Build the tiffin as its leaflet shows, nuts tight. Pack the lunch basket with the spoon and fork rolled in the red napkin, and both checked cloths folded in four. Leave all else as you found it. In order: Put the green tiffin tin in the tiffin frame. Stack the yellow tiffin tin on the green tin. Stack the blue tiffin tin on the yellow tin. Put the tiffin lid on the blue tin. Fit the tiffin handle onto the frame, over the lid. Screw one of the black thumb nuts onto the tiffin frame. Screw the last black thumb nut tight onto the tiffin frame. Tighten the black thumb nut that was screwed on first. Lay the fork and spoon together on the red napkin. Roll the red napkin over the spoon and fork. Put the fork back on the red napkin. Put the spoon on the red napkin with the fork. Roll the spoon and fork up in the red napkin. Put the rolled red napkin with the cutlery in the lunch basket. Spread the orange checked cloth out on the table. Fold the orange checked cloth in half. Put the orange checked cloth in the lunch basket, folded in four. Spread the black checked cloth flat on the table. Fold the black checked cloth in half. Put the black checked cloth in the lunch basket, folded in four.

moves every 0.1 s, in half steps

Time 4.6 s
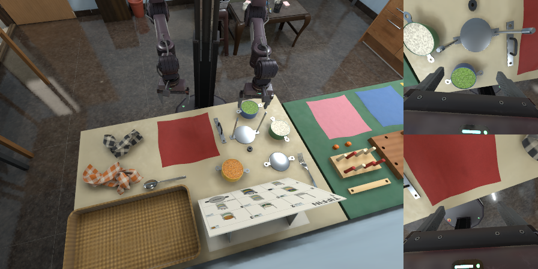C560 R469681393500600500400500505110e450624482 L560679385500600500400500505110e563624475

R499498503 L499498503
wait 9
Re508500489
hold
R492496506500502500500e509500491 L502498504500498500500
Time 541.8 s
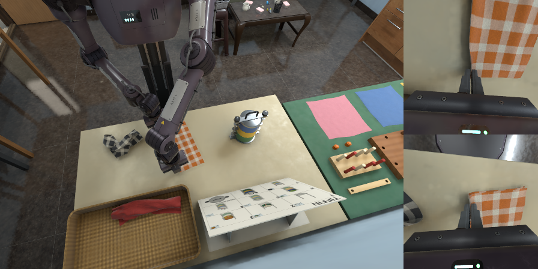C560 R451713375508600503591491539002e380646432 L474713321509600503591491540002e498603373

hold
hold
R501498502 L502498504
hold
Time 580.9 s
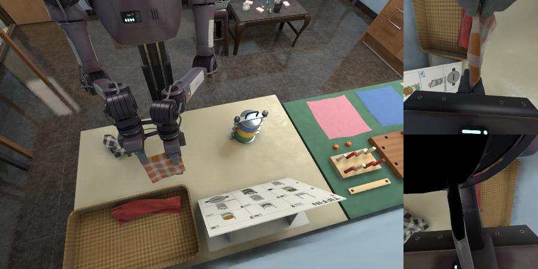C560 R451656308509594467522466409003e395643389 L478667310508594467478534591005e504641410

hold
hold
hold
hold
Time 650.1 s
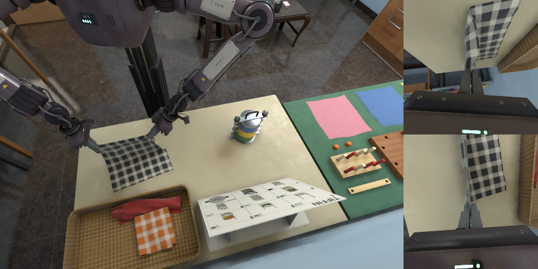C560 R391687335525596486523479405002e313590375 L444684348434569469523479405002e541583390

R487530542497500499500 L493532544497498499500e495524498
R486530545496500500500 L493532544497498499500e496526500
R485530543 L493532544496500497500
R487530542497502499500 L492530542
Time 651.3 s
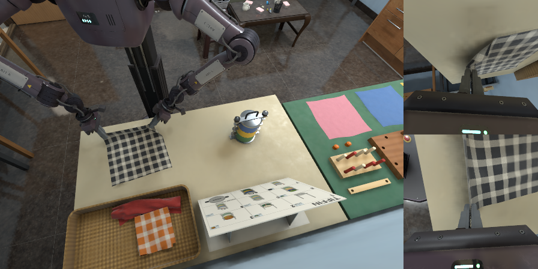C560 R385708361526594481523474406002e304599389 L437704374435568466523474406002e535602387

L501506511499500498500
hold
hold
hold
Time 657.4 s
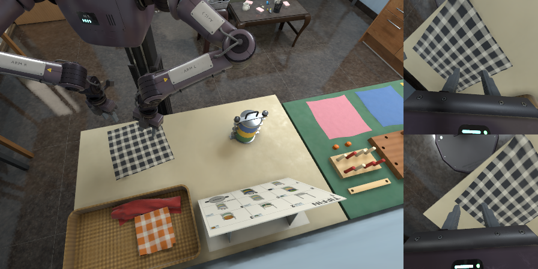C560 R396688374500600500595500468044e328594367 L441684352479597493592518465044e526593369

R521494505500474500500e526482480 L486494458505474493500
R521496505500474500500e531470478 L488494457505474493500e461498461
R522496505500474500500e529480481 L487496460505474493500
R521494505499474498500e522490489 L486496458503474492500
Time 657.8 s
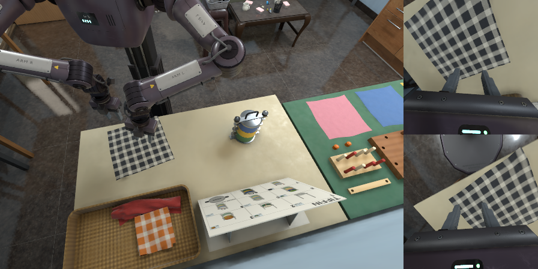C560 R401687374500600500599500488044e334590362 L439683342485599494598514485044e518593361

R521494505499476498500 L486494458505474491500
R519494506500476500500 L487494460505472493500
R521494507500474500500 L487494460504472494500
R522494505500474500500 L487494460505474493500e455490471
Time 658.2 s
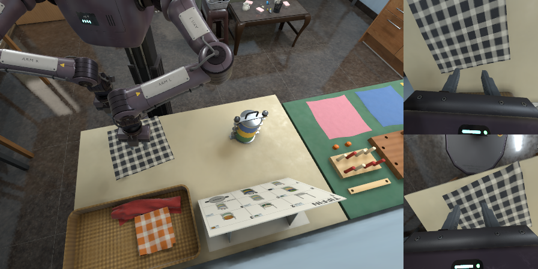C560 R406686375500600500600500507044e340589360 L436682332492600496599508506044e509594356

R521496505500476500500 L486494458505474493500e451478468
R521496505500476500500 L486494458504474494500e449474469
R521494505500474500500 L485494461504474494500e448476472
R519494506500476500500 L486494462504476494500e450478476
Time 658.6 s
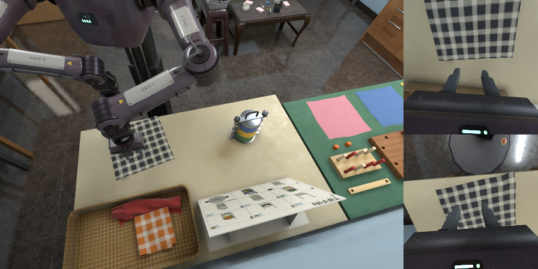C560 R411685376500600500596500526044e345588359 L433681323498600499596503527044e499589349

R511496504499486498500 L493496477502486495500e466486486
hold
L499498503500500500500
R500500504
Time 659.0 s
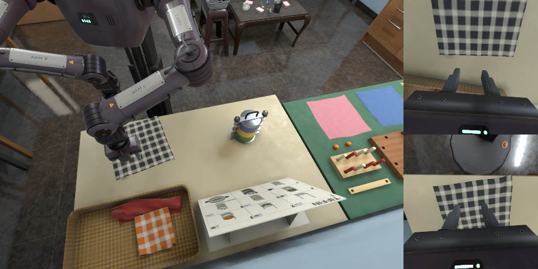C560 R412685376501600500595499533044e347587358 L432681319500600500595500533044e495587348

hold
hold
hold
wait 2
R500532509498496501500 L504538512500498500500
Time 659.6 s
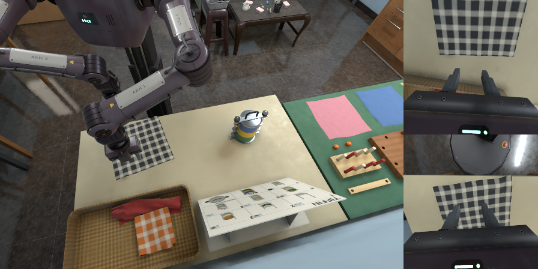C560 R412685376501600500595499532044e347588358 L432681319500600500595500533044e495587348

R501568515499494503500 L509578518500494500500
R500580518501494502500 L512592521500494500500
R499578516500494500500 L512588521500494500500
R500578518 L512588521499494498500
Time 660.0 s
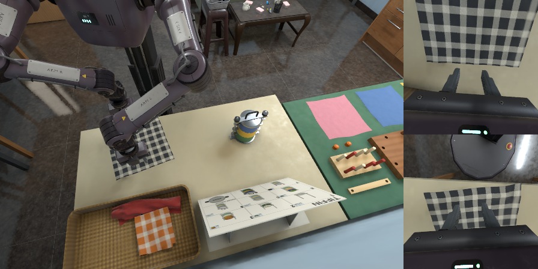C560 R412701379499600500593501537044e350597360 L434700323500600501593500537044e494596350

R500572518499496498500 L510582520
R499550512 L507556514498498501500
R498524505500498500500 L501528506
R499514503 L501514502
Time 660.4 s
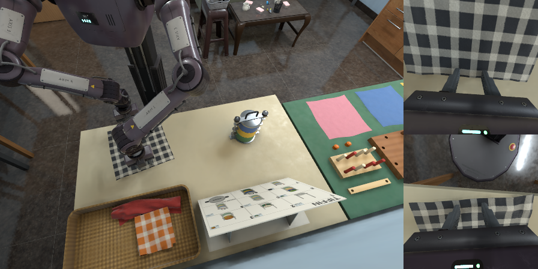C560 R412713382499600500592501539044e353604363 L436713326500600500592500539044e493603352

R501512502 L500512500
R498508501 L498506501
hold
hold
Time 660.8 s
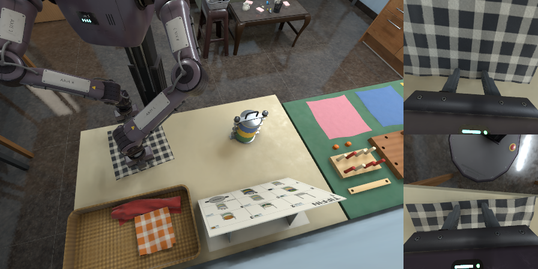C560 R413714382500600500592500539044e353605363 L436714325500600500592500538044e492604352

R498502501500500500494 L499502503500500500493
hold
hold
L499502503500500500504
hold
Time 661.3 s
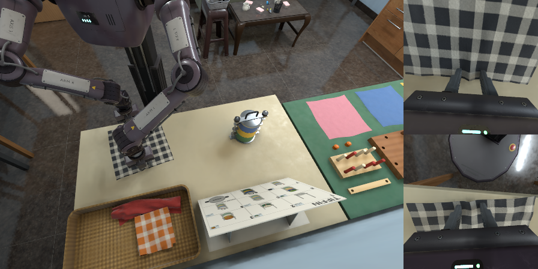C560 R413714382500600500592500539038e353605363 L436714325500600499592500538038e492604352

hold
R498502501498502501496 L502502504502500499497
hold
R498504501500500500500 L502502504500500500495
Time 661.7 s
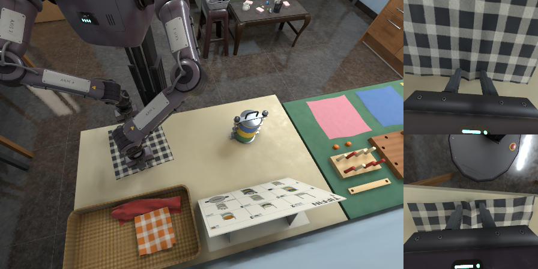C560 R413714382500600500592500539034e353605363 L436714325500600500592500538036e492604352

hold
hold
hold
R498502501500500500495 L501502502500498500496
hold
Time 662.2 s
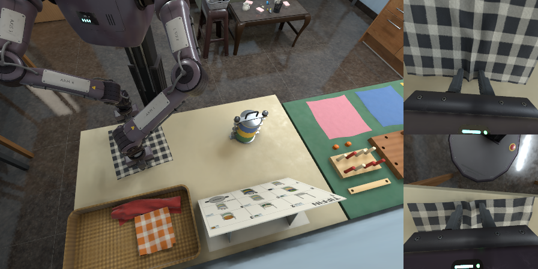C560 R413714382500600500592500539034e353605363 L436714325500600500592500539030e492604352

hold
hold
hold
hold
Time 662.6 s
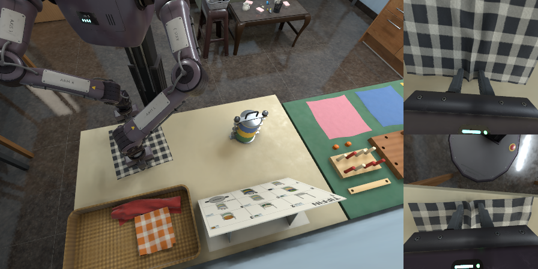C560 R413714382500600500592500539029e353605363 L436714325500600500592500539030e492604352

R498504501498500501495 L502502504500500500495
hold
hold
R496502502500502500500
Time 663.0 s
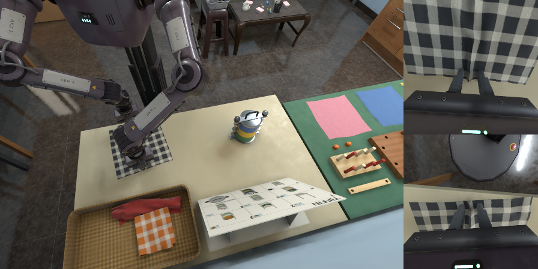C560 R413714382500600500592501539025e353605363 L436714325500600500592500539025e492604352

hold
L499502503
R498504501500500500496 L499502503499500498496
hold
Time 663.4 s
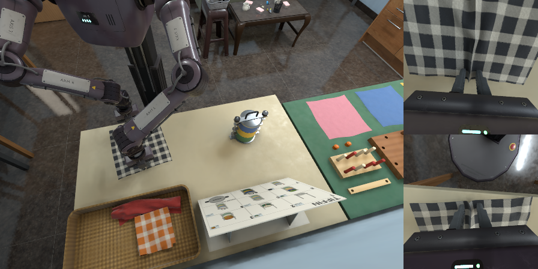C560 R413714382500600500592500539024e353605363 L436714325500600499592500539021e492604352

hold
hold
hold
hold
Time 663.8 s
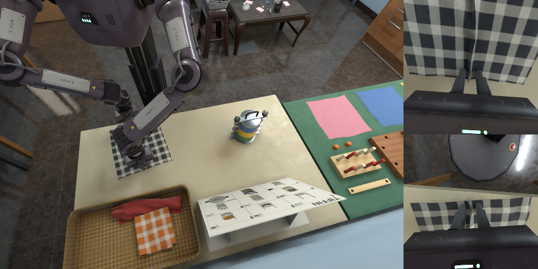C560 R413714382500600500592500539021e353605363 L436714325500600499592500539021e492604352

R498502501500500500495 L502502504502500499495
hold
hold
L502502504500500500500
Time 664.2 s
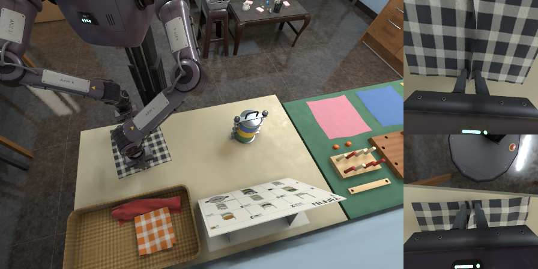C560 R413714382500600500592500539016e353605363 L436714325500600500592500539016e492604352

R498504501498500501495 L502502504500500500495
hold
R496502502500502500495 L501502502500500500495
hold
